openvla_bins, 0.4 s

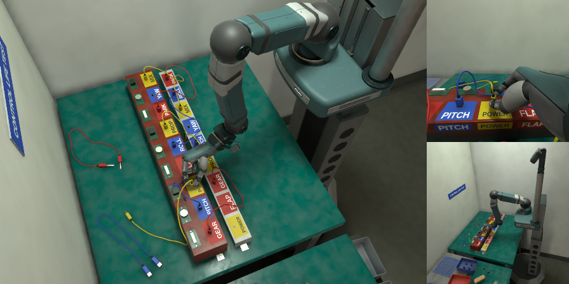R -69 128 1268, -16 96 23, -98 -12 -17, 0, tips 14 35 124, 16 56 125, 7 45 64. Base. Camera 1226, 0 -55 -83

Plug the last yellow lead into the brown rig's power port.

125 126 131 128 129 129 0 129 130 128 128 127 128 128 128 128 128 128 128
